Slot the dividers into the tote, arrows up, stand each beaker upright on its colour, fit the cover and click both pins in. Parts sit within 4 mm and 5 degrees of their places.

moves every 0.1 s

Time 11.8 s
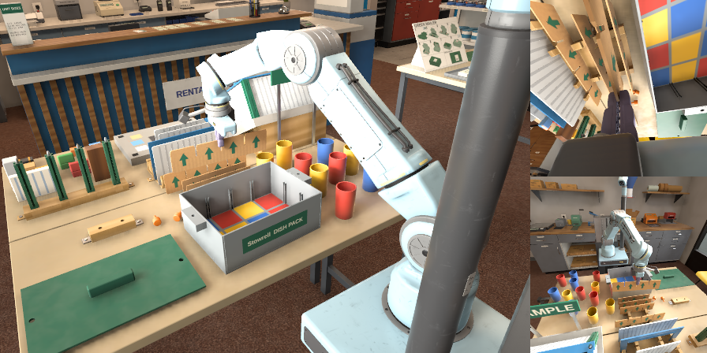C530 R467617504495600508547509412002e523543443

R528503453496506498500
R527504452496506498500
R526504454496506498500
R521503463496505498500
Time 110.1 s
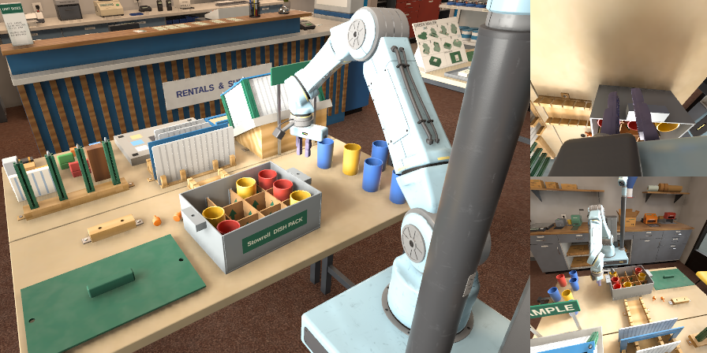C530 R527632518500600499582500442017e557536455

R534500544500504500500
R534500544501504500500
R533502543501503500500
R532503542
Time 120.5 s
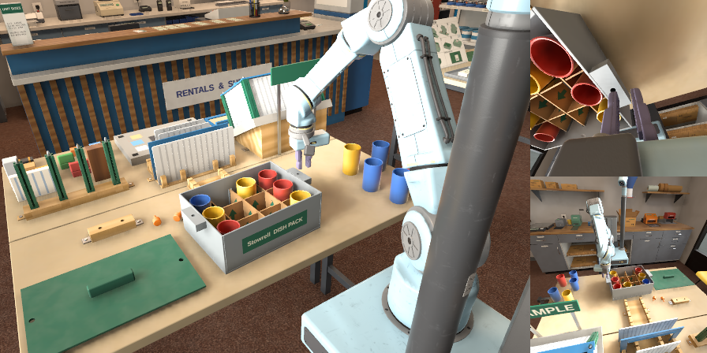C530 R526632496500600500593500536017e565528447

R549500518
R549500518
R549500518500500500503e528503504
R549502518e528505505
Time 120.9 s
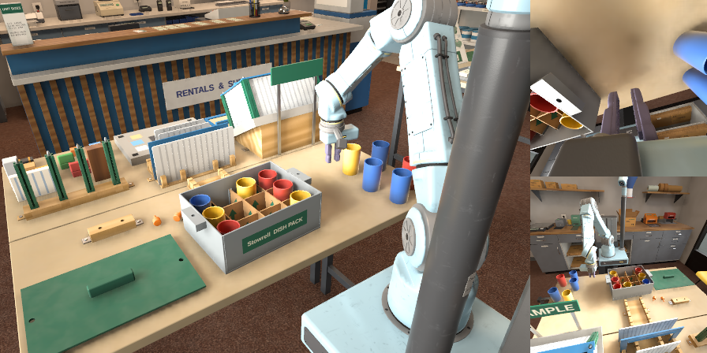C530 R548632504500600500593500536017e577528449

R549504518e526506506
R547508517e524508507
R544510516e522510508
R533509512e517509507
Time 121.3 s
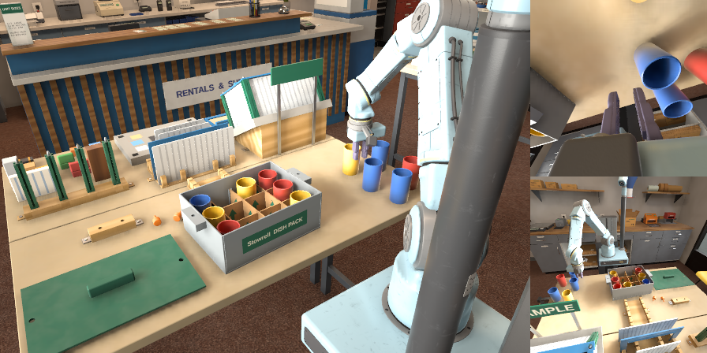C530 R568635512500600500593500536020e588532452

R520506508
R509504503
R503501501
hold
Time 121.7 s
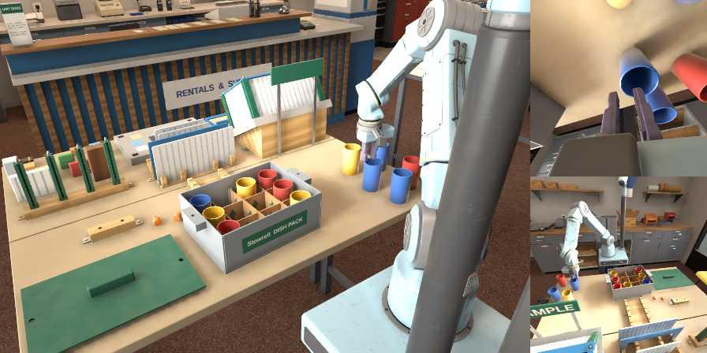C530 R574637514500600500593500536020e591534454

hold
hold
hold
R500506501
R499512502
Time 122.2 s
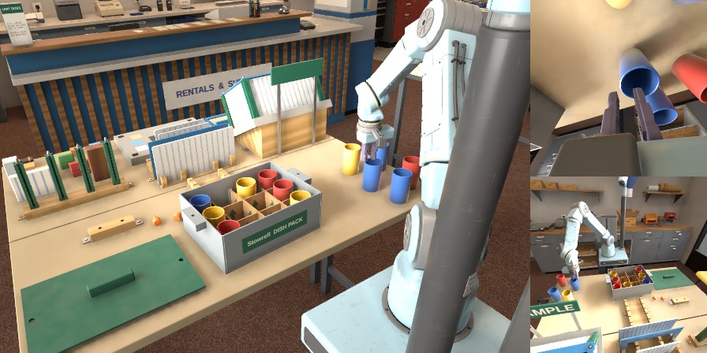C530 R574639514500600500593500536020e591534454

R500517502
R501518501
R501515501
R501511501
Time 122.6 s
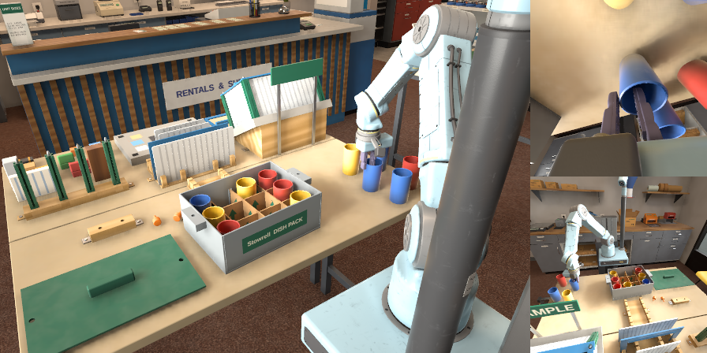C530 R574646515500600500593500536020e591538458

R501506500
hold
hold
R500500500500500500481
hold
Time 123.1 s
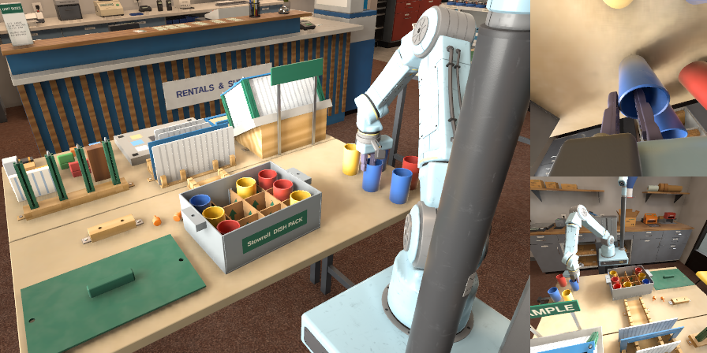C530 R574647515500600500593500536020e591538459

hold
hold
hold
hold
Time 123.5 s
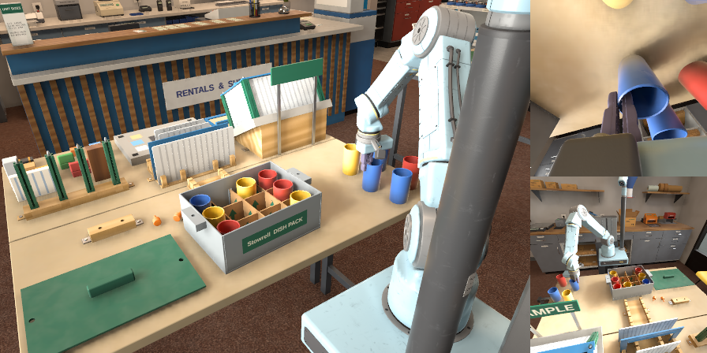C530 R574646515500600500593500536005e591538459

hold
hold
R500492500500500500500
R500482500
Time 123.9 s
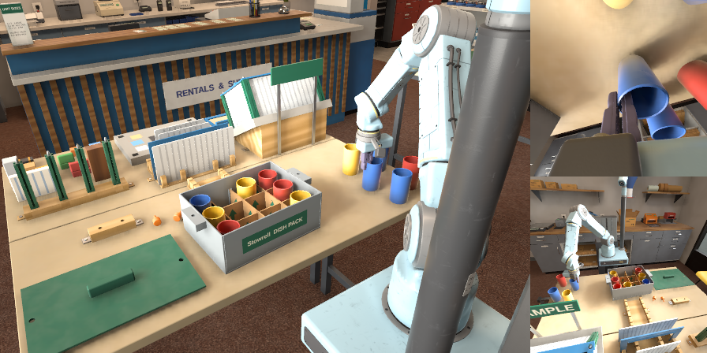C530 R574644515500600500593500536005e591538458

R499468499
R496458497
R485457489
R474463480
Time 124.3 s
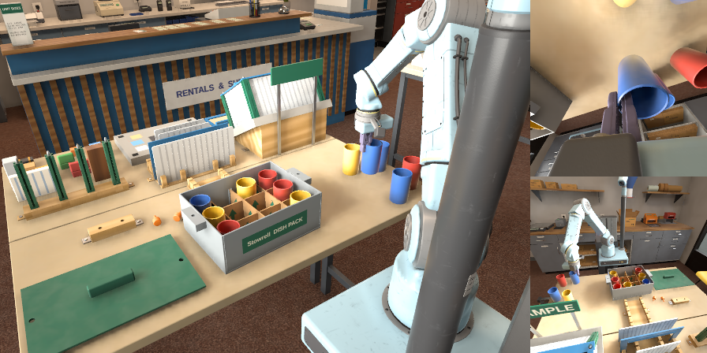C530 R570627512500600500593500536005e589529449

R466470474
R463475471e485481474
R462478470
R460479469500499500500
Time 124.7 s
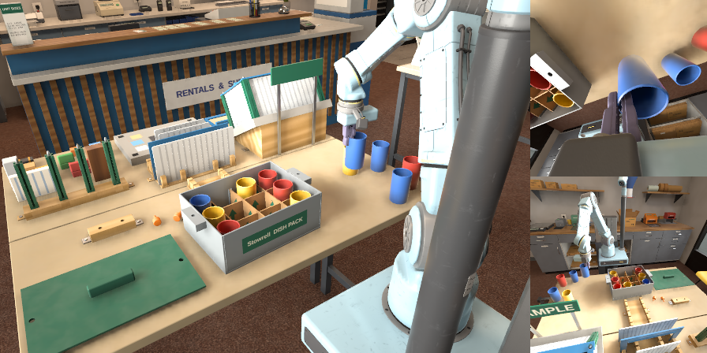C530 R556617500500600500593500536005e582521437

R458485468500497500500
R458492467500496500500
R459498468500494500500
R458500467500493500500
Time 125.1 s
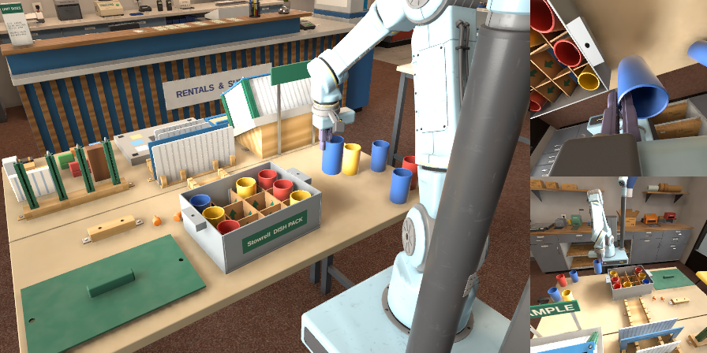C530 R538613486500600501591500542005e574516428

R457501467499494500500
R457501467500494500500
R457502467500493500500
R458501467500493500500e486500498
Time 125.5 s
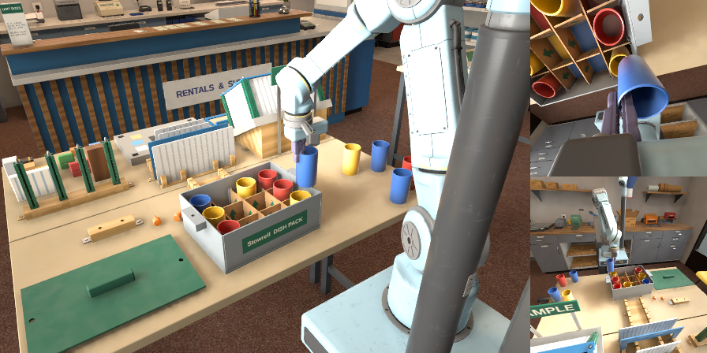C530 R519614470500600500586500550005e566515424

R458501468500493500500
R462501471500494500500
R470501477500496500500
R481500485500497500500
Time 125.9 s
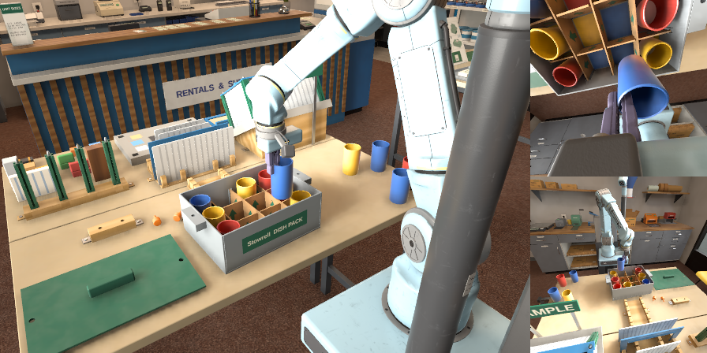C530 R502614457501600500581499558005e560515424

R491500494
hold
hold
hold
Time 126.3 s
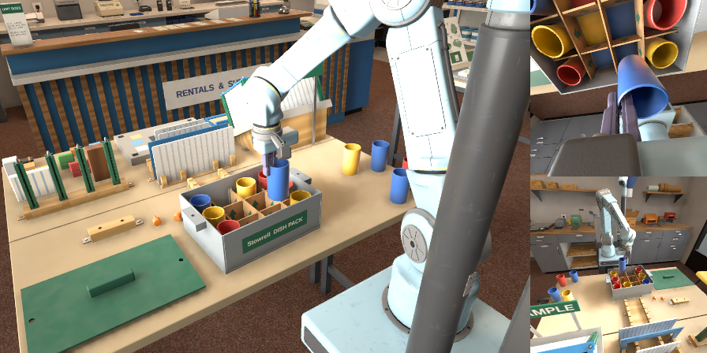C530 R501615456500600500581500559005e559515424

R500505499
R500513499499500500500
R500524500
R500532500
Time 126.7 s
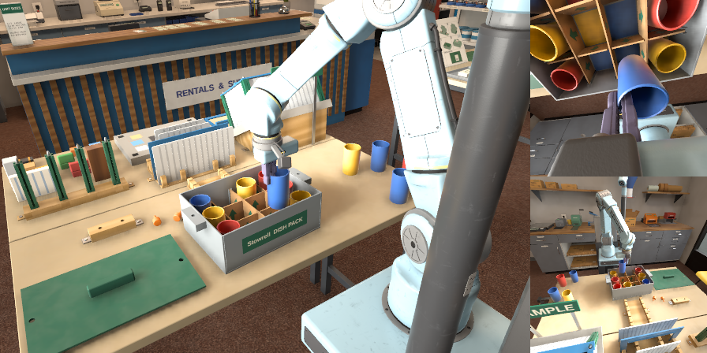C530 R501622456500600499581500559005e557517427

R500535499
R500535500
R500534500
R500531500
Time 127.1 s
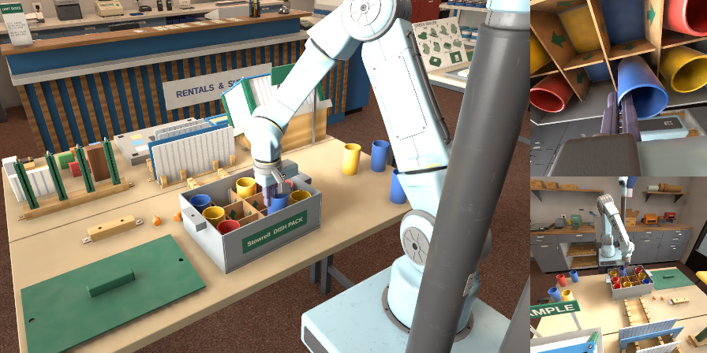C530 R501636456500600499581500559005e550523436

R500523500
R500515500
R500509500
R501507500
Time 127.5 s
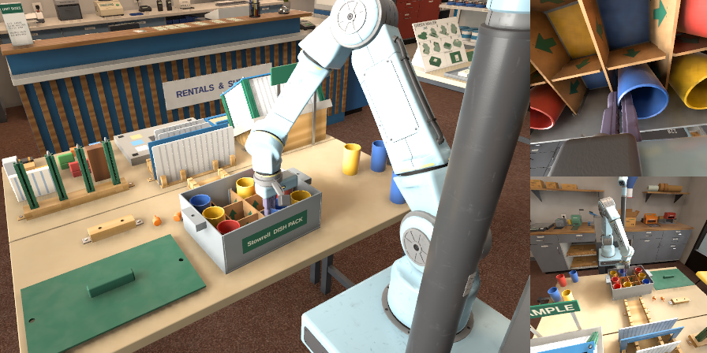C530 R501645455500600499581500559005e546527439

hold
hold
hold
R500500500500500500510
R500500500500500500508
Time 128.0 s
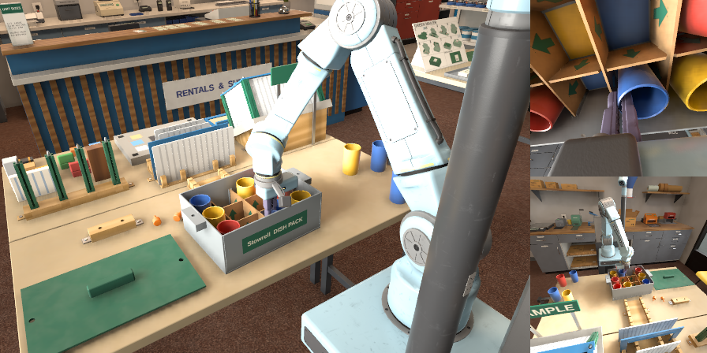C530 R501645455500600499581500559005e545527440

hold
hold
hold
hold
R499492500
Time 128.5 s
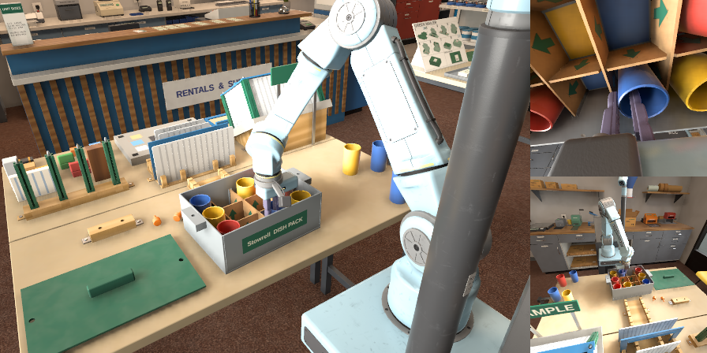C530 R501645455500600499581500559014e545527440

R500483500
R504471502
R512466505500501500500e526484485
R527476512500503500500
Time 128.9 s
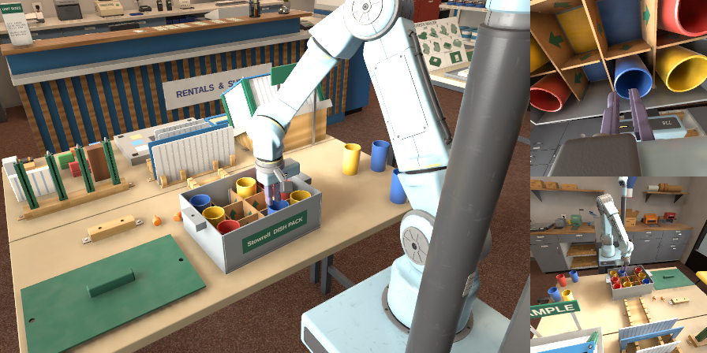C530 R503634456500600499581500558014e553522434

R542492519500504500503
R548500522500504500503
R549500522500505500500
R548500522500505500500
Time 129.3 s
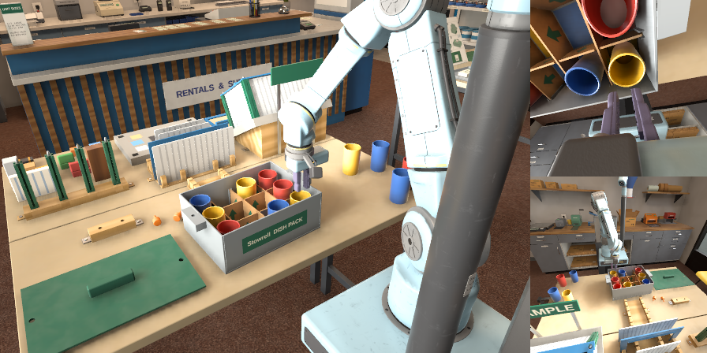C530 R522632466500600500585500553017e565519433

R548500522500505500500
R549500523500505500500
R548500522500505500500e526501504
R549500522500505499500e527502504
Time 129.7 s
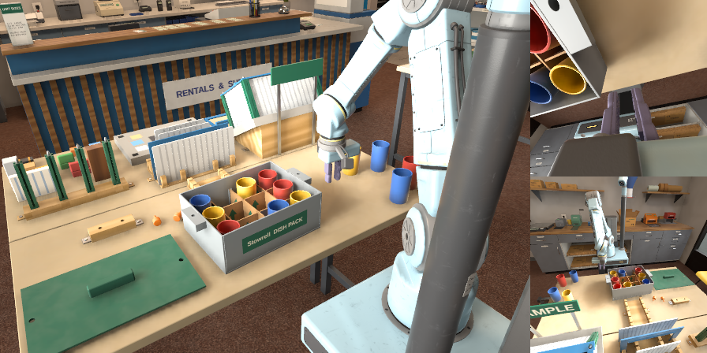C530 R543632476500600499589501546017e576518434

R549500522500505499503
R547500522500505500500
R548501523500505500500
R548503522500504500500
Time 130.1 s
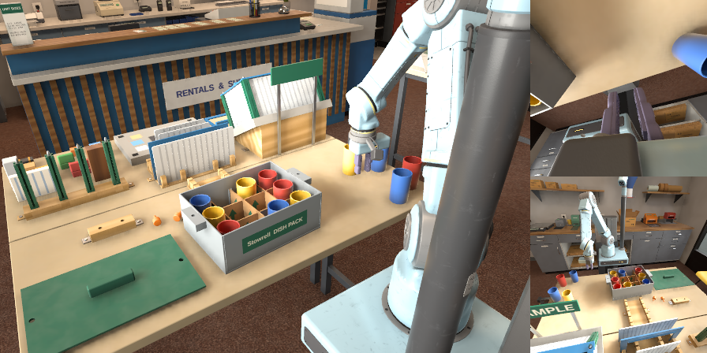C530 R565632487500600499592500539020e587520436

R547505522500503500500
R545509521501502500500
R542513520
R531512514500501499500
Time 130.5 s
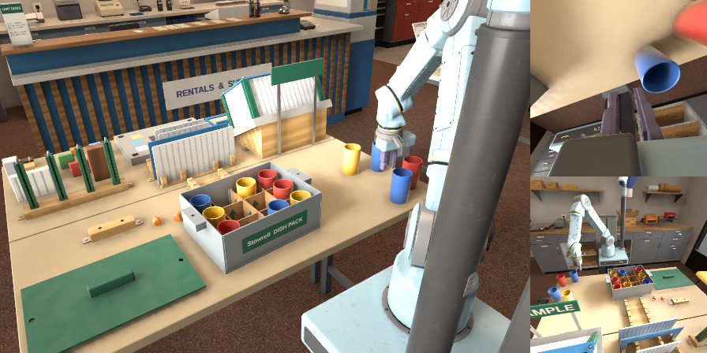C530 R585636496500600500593500536020e597525441

R520508509
R509503504
R503501501
hold
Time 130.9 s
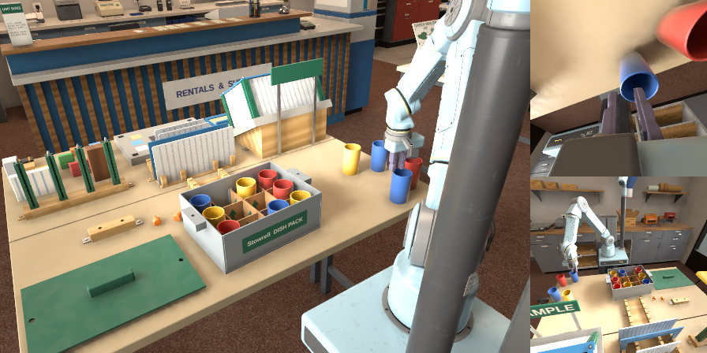C530 R590638499500600500593500536020e599527443

hold
hold
R500501497
R501503495
R501506496500500501500
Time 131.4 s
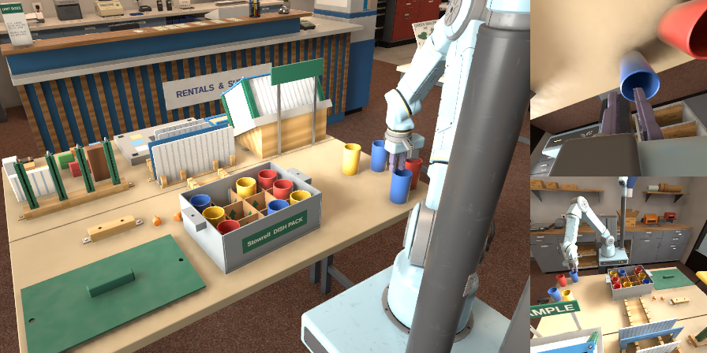C530 R590638498500600500593500536020e599527443

R500509499
R500513501
R501515501
R502513500
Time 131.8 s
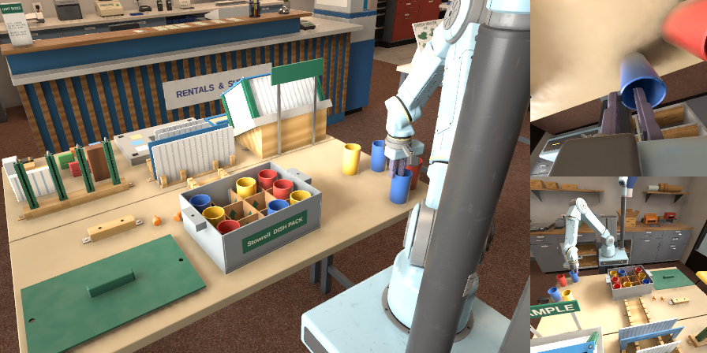C530 R591644498500600500593500536020e600530446

R502509500e504506505
R501505500e503504503
Re501501501
R500500500
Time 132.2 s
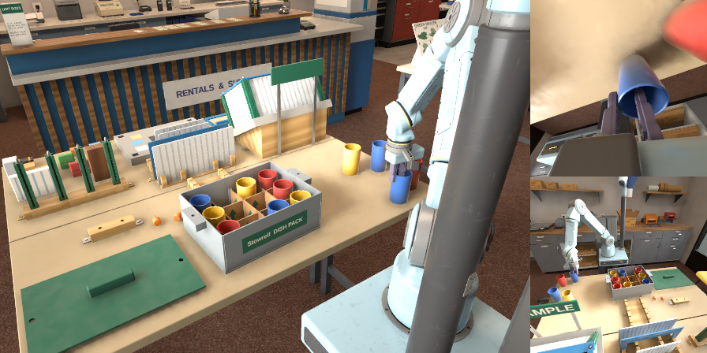C530 R591646498500600500593500536020e601531448

R500500500500500500480
hold
hold
hold
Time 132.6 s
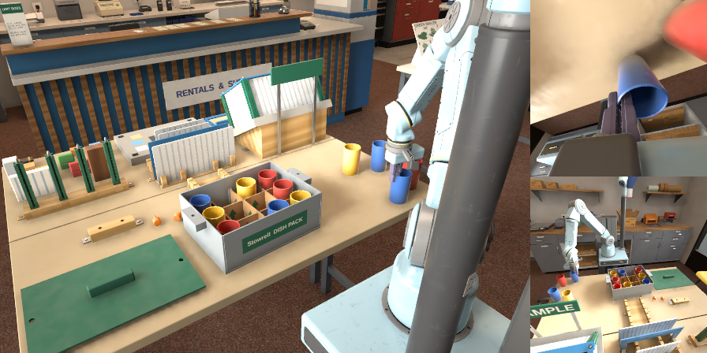C530 R591646498500600500593500536004e601531448

hold
hold
hold
hold
R500493500
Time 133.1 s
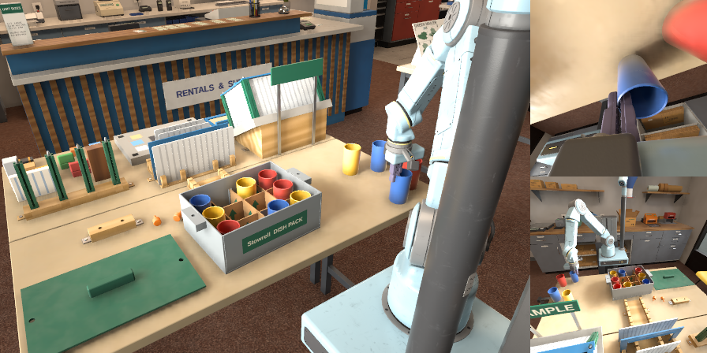C530 R591646497500600500593500536004e601531448

R500483500
R499469500
R495459499
R482457496
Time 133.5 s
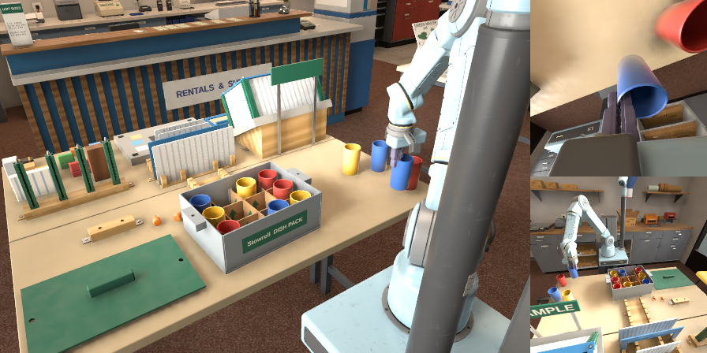C530 R590634497500600500593500536003e599525440

R468462492
R459470490
R455475489
R453477488e480490485
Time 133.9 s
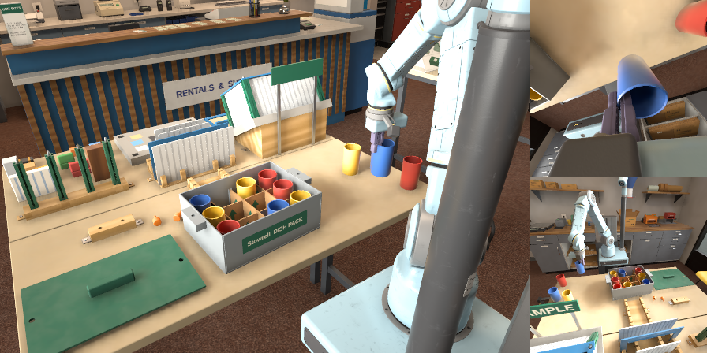C530 R574620493500600500593500536003e590518431

R452479488500499500500e482492487
R452485488500498500500
R450491488500496500500
R448496487500495500500
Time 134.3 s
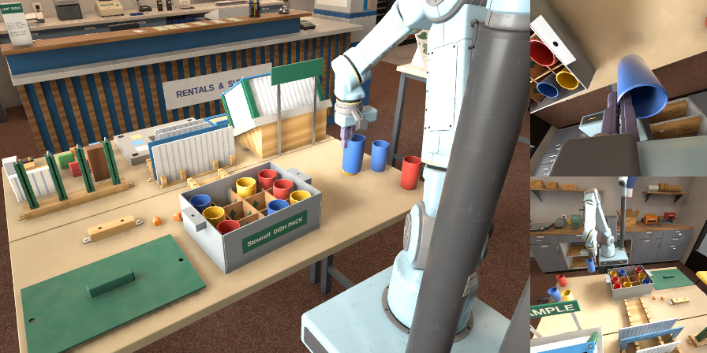C530 R549613486500600500592500540003e581515426

R448500487500495500500
R448501488500495500500
R448501488500494500500
R449501487500494500500
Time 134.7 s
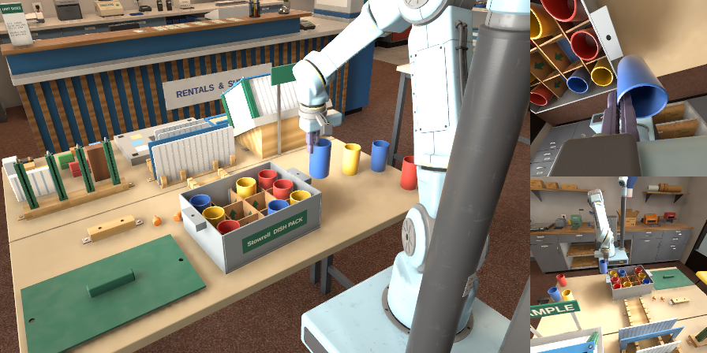C530 R526613480500600500588500547003e572516429

R449501488500495500500
R448501487500495500500e480508513
R448501487501494500500
R449501488500494500500
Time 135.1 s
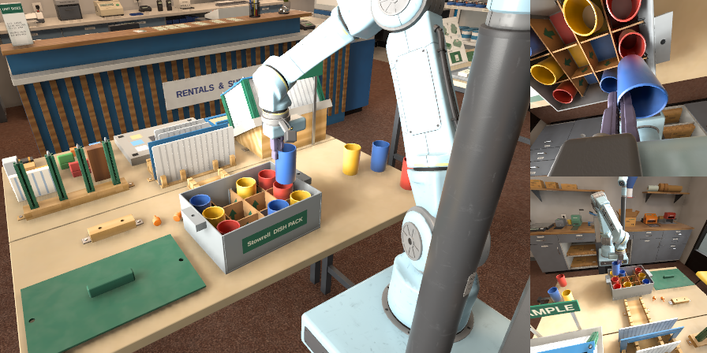C530 R506614475500600500584500554003e563520434

R453500488500495501500
R464500491500496501500
R478500494
R490500498500499500500
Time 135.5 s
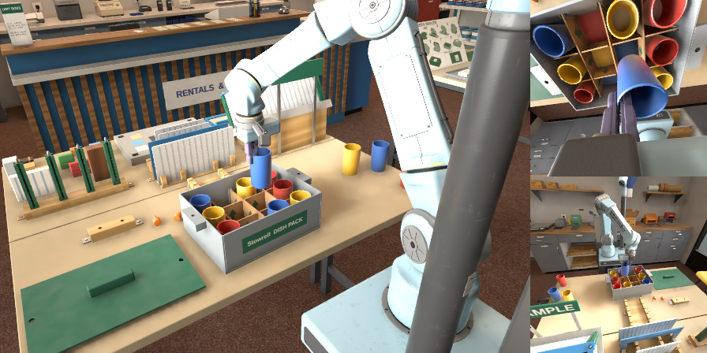C530 R490614470500600500581500559003e554523437

hold
hold
R500500500
R500501500
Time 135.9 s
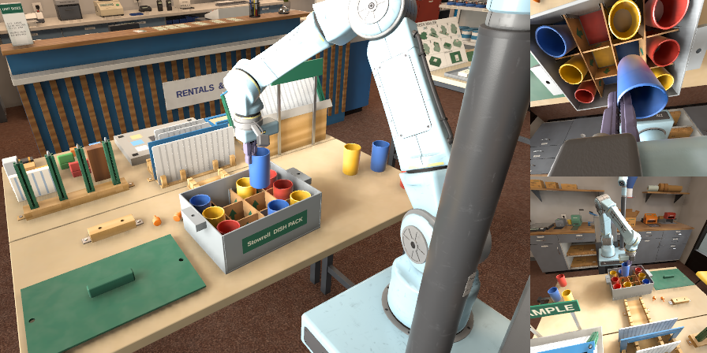C530 R490614470500600500581500559003e553523437

R501506500
R501513500500500499500
R501523501
R501532501500500499500
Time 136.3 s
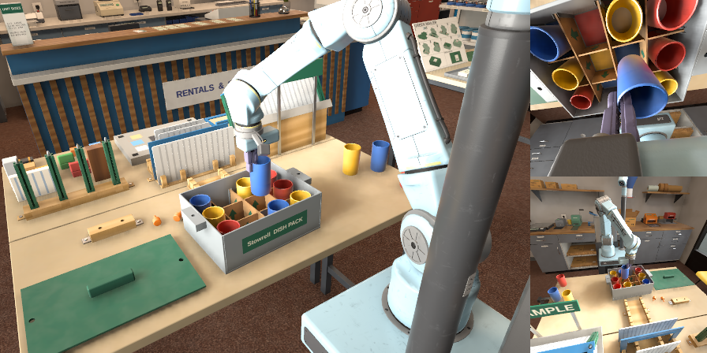C530 R490622471501600500581500559003e551525439

R501536500
R500536500
R500535500e490516516
R500532500e491515515
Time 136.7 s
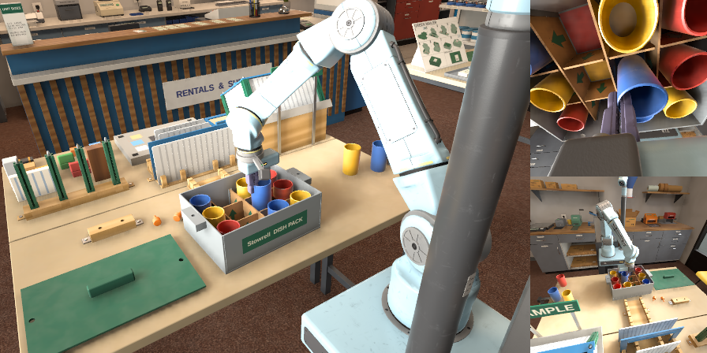C530 R490638471501600500581499559003e547532446

R500525500
R500516500
R500510500
R500507500
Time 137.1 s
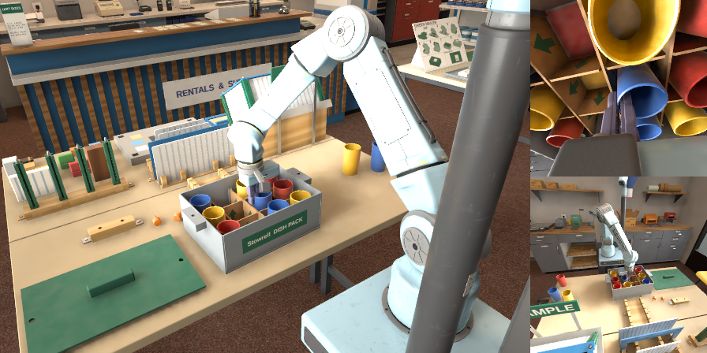C530 R490644470501600500581500559003e544536450

hold
hold
R500501500500500500510
R500501500500500500508
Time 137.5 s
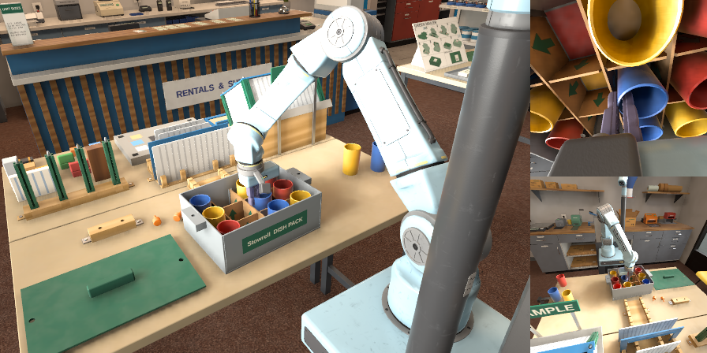C530 R490645470501600500581499559011e543536450

hold
hold
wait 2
R500491500
R500481500
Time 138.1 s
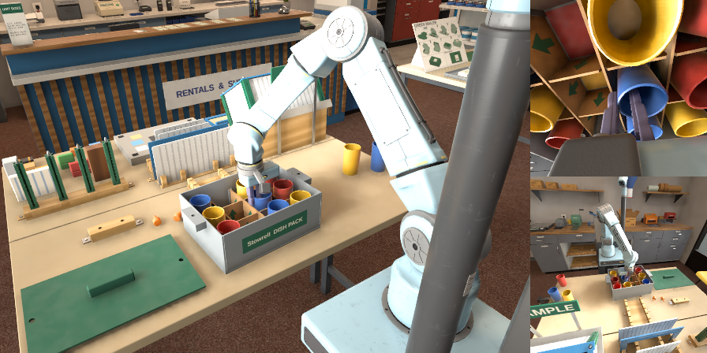C530 R490644470501600500581499559014e544536449

R504470504500501500500
R511466511500503500500
R524477522500506500500
R535492532500508500503
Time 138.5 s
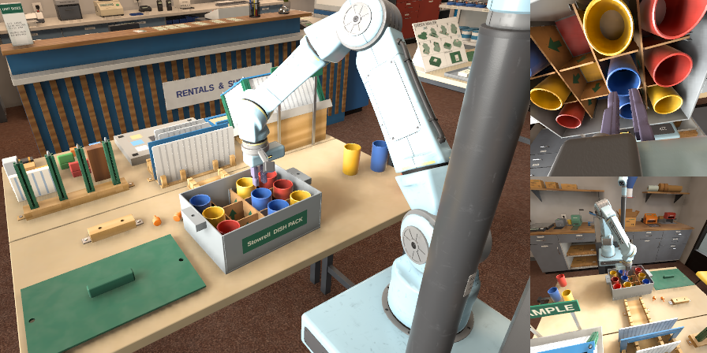C530 R493632474501600500583499556014e551530445

R540500538500509500503e526503512
R540500538500509500500
R539501538500509500500
R539501538500509501500
